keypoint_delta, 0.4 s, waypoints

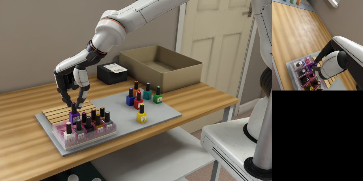R -191 447 836, 0 100 -1, -95 1 32, 3, tips 21 47 176, 23 79 178, 9 64 89, -14 60 80, -31 60 72. Camera 593, 2 43 90, 100 -4 0

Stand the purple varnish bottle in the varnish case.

R499511501495499502504499499t501509497i501491497m500500500r500500500l501499501
